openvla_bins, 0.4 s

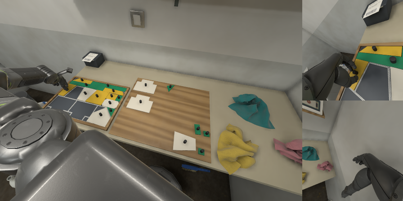R 583 10 -34, 0 61 79, 89 -36 27, 96, tips 15 -12 123, 21 106 124, 4 106 125, -13 107 122, -28 104 102. L -572 -87 785, -5 61 79, 55 68 -48, 20, tips 16 -29 124, 24 -64 125, 6 -64 126, -10 -42 57, -22 -41 51. Base. Head 33 52. Camera 603, 0 -61 -79

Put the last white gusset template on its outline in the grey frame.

128 129 127 128 128 128 255 128 128 128 128 128 128 128 128 128 128 128 128 128 128 128 197 130 100 126 145 150 70 128 127 128 128 128 128 128 130 128 128 130 133 129 129 133 128 128 128 128 128
